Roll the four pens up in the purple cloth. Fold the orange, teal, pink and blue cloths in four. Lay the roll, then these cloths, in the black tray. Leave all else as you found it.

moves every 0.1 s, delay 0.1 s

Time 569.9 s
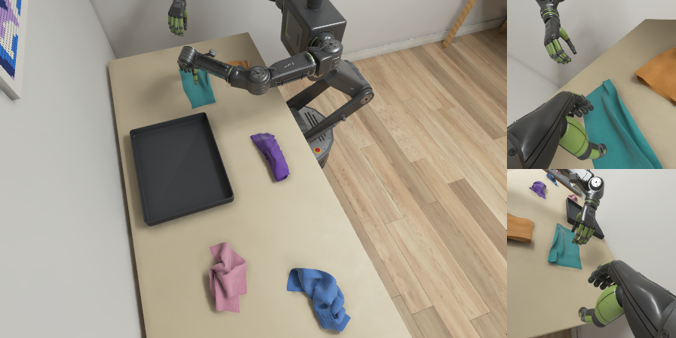C559 R407736595497598483483482403050t515514624i521579625m504579625r487580622l473582609e476696664 L428749529500600502534502406069t515495624i521411626m504411625r487411622l472409608e502707476

L502508500
L502510500t500502500i500498500m500498500r500498500l500498499
L502511500t500502500
L502511501t500502500m500498500r500498500l499496499
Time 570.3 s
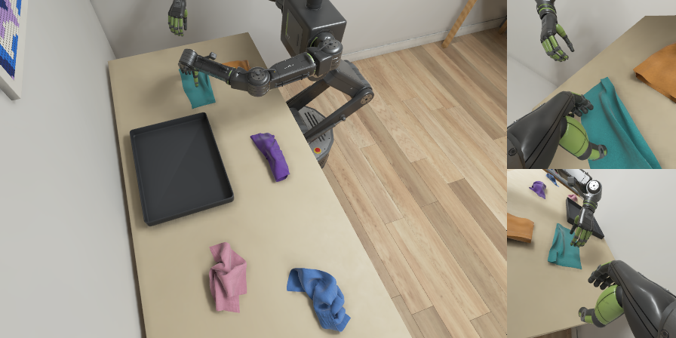C559 R407736595497598483483482403050t515514624i521579625m504579625r487580622l473582609e476696664 L428754529500600502534502406073t515497624i521409626m504409625r487408622l473410609e502710476

L502511500i500499500m500499500
L502510500
L502509500
L502507500
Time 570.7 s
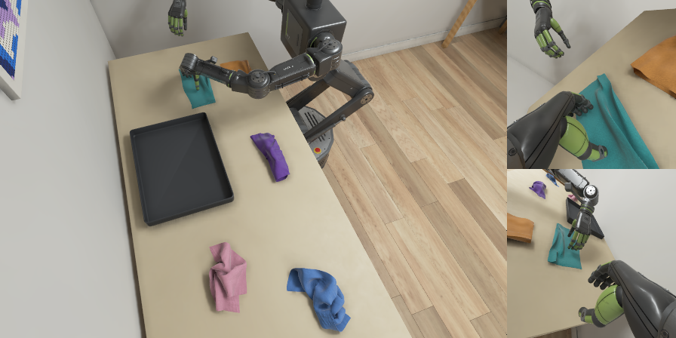C559 R407736595497598483483482403050t515514624i521579625m504579625r487580622l473582609e476696664 L428758530500600502534502406075t515498624i521408626m504408625r487407622l472406608e502712476

L501505499
L501504499
L501503500
hold
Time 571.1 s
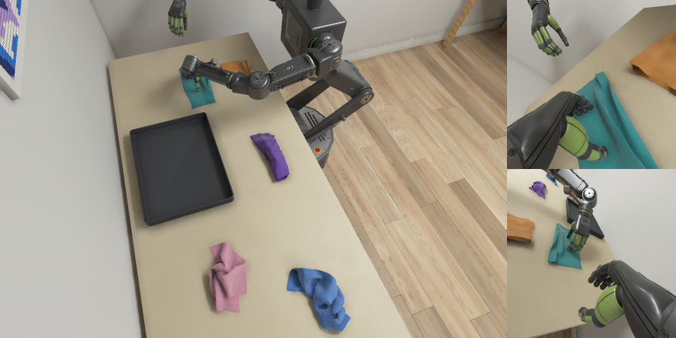C559 R407736595497598483483482403050t515514624i521579625m504579625r487580622l473582609e476696664 L428760530500600502534502406076t515499624i521408626m504408625r487407622l472406608e503713476

L502504499
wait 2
L502503498i500499500r500503500l500502501
L502503497t501491501i500503500m500502500r500506500l500505502
L502503496t501484500i500507500m500505500
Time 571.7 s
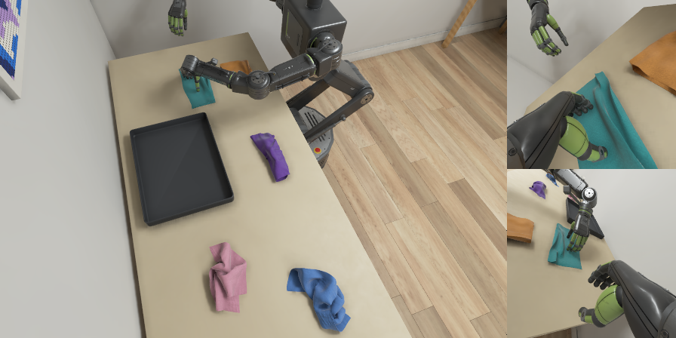C559 R407736595497598483483482403050t515514624i521579625m504579625r487580622l473582609e476696664 L428760530500600501534501406076t514499624i521408626m504408625r487408622l472407608e502713476

L502504496t501478500i500511501m500506500
L502504497t501479499i500509500m500506500r500503500l500502500
L502504498t501481498i500509499m500508499r500506500l500505500
L502504498t502486497i500509498m500509499r500509500l500508500
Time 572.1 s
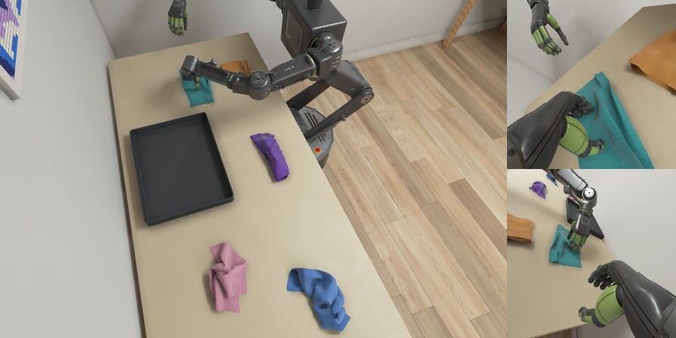C559 R407736595497598483483482403050t515514624i521579625m504579625r487580622l473582609e476696664 L428760528500600501534501406054t514484625i521417626m504413625r487413622l472412610e503713476

L503504498t501493499i500507499m500508500r500509500
L503503497t501501500i500502500m500503500r500504500e500499498
Lt500509502i500498501m500500501r500499500l500499500
L502503496t500514502i500495501m500498501r500497500l500498500
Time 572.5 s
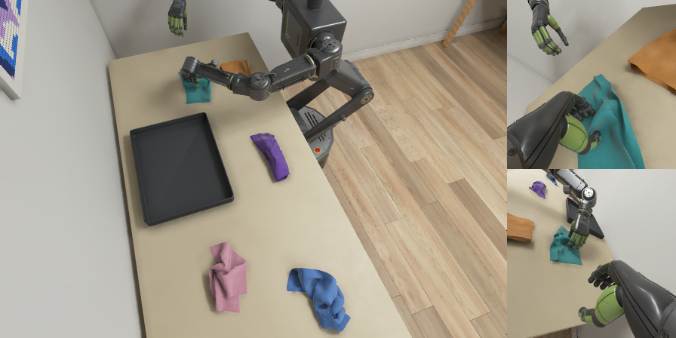C559 R407736595497598483483482403050t515514624i521579625m504579625r487580622l473582609e476696664 L429760528500600502534502406034t515472622i521424625m504422625r487423622l472420610e503713475

L503503496i500498501m500500501r500499500l500500499
L503504496t500512501i500499500l500501500
L502504496t500508501i500502500m500503500r500503500l500503500
L502504495m500503500
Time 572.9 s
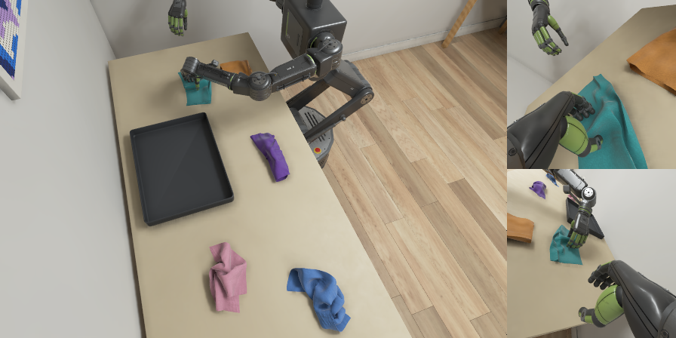C559 R407736595497598483483482403050t515514624i521579625m504579625r487580622l473582609e476696664 L429760528499600502534502406044t515481624i521422626m504421626r487421622l472419609e504713474

Lt500501501i500504500m500505500r500504500l500503500
L503505496500500500500t501494500m500502500r500505500l500505500
L503505496t501485498i500507499m500503499r500505500l500505500
L502505496t502479496i500511498m500505499r500505500l500505500
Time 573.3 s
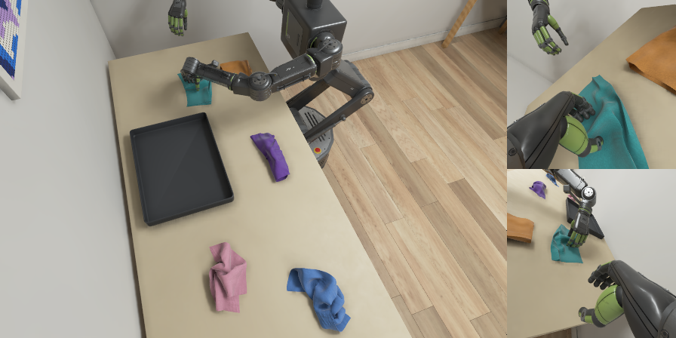C559 R407736595497598483483482403050t515514624i521579625m504579625r487580622l473582609e476696664 L429760527499600501534501406041t514481624i521425626m504425626r487425622l472423609e504713473

L502504497t502481496m500506499r500504500l500504500
L502504497t502487497i500509498m500506499r500504500l500505500
L503503496t501493498i500507499m500505499r500505500l500505500
L503503495t500497500m500504500r500505500l500505500
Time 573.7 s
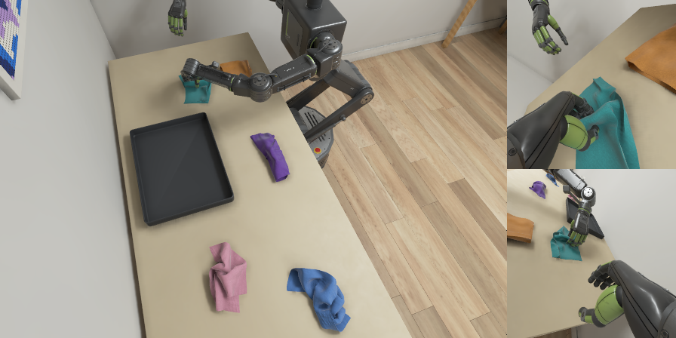C559 R407736595497598483483482403050t515514624i521579625m504579625r487580622l473582609e476696664 L430761526499600502534502406011t517460620i521436623m504432624r487431622l472430609e504713472

Lt500498500i500504500m500503500r500504500l500504500
L502502496r500504500l500503500
L502502496t500497499i500504499m500503500r500503500l500503500
L503502496i500503500r500503500l500503500
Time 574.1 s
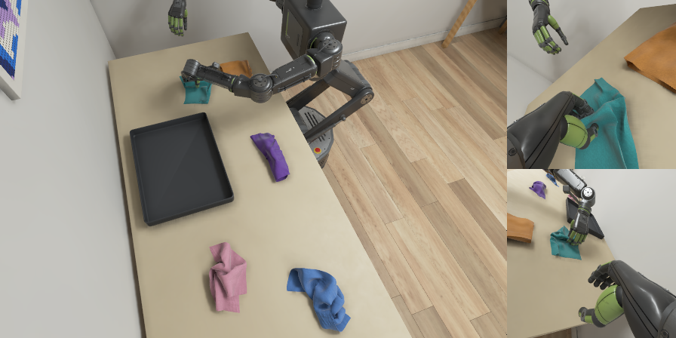C559 R407736595497598483483482403050t515514624i521579625m504579625r487580622l473582609e476696664 L430761525499600502534502406006t517458620i521439623m504435623r487436622l472434609e505713472

L503502496t500496499i500504499m500503500
L502502496t500494498i499505499m500503500r500502500
L502503496t500493498m500503500l500501500
L502503496i500506499m500503500r500502500l500502500
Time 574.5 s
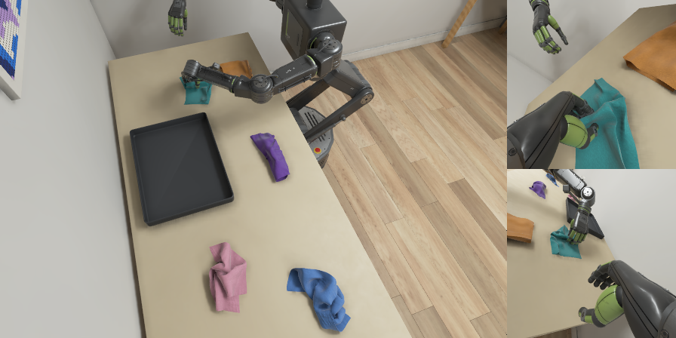C559 R407736595497598483483482403050t515514624i521579625m504579625r487580622l473582609e476696664 L430761524499600502534502406004t517458620i521440623m504437624r487439622l472437609e505713471

L503503496i500506499m500503500
L503503495t501492497m500504499r500502499l501502500
L503503495i500507498
Lm500504499r500502500l500502500
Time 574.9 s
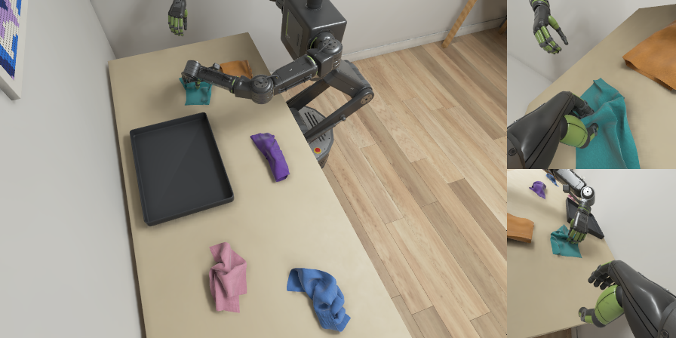C559 R407736595497598483483482403050t515514624i521579625m504579625r487580622l473582609e476696664 L431761523499600502534502406003t516457621i521441624m504438624r487441622l472439609e506714470

hold
Lt500491497
Li499507498m500504499
L502503497i499508498
Lr500501500
Lt501490497l500501500
Lt501490496m500505499r500502500
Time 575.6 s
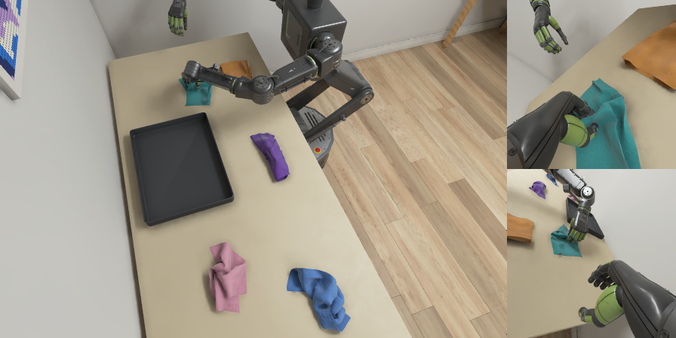C559 R407736595497598483483482403050t515514624i521579625m504579625r487580622l473582609e476696664 L431760523499600502534502406002t516457622i521441625m504440624r487443622l472442609e506714470

Li500509497
Lt501489496l500501500
hold
L502504498
Lm501505498r500501499l500501500
Li499510497
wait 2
Lt501488495r500501500
hold
L502503498
L501501498
L501497499
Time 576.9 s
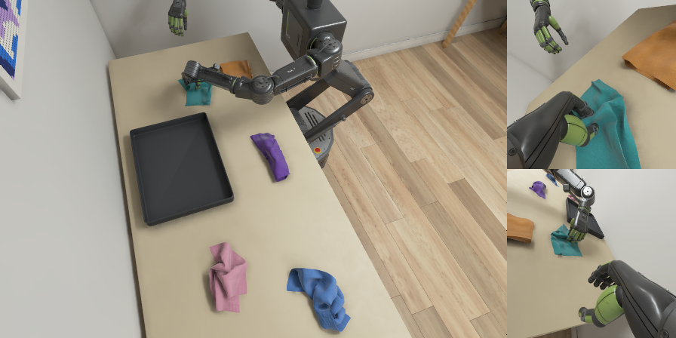C559 R407736595497598483483482403050t515514624i521579625m504579625r487580622l473582609e476696664 L431760522499600502534502406001t516457622i520441625m504440625r487445621l472443609e506713470

L501493500
L502490500m500505499
L502488500
L501485499i500510497
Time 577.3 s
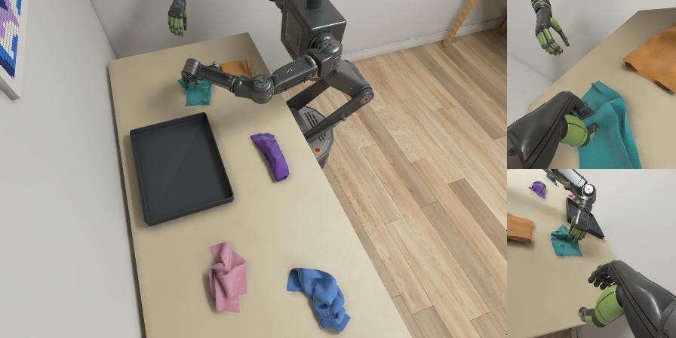C559 R407736595497598483483482403050t515514624i521579625m504579625r487580622l473582609e476696664 L431757522500600502534502406001t516457622i520442625m504442625r487446621l472443609e506712470

L501482499t501487495r500501500l500501500
L502479499
L503477499i500511496m500505498
L503476499501500500500r500501500l501501500e500486499
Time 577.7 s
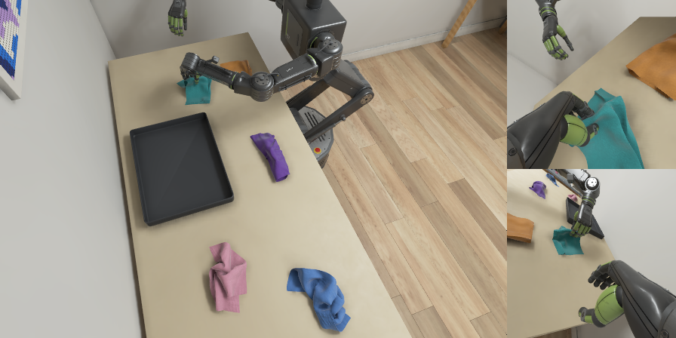C559 R407736595497598483483482403050t515514624i521579625m504579625r487580622l473582609e476696664 L431750522500600501534502406001t516458622i520442625m504442625r487446621l472444609e506709470

L503476499t501486494
L504476498
L505476498
L505477498501500501500
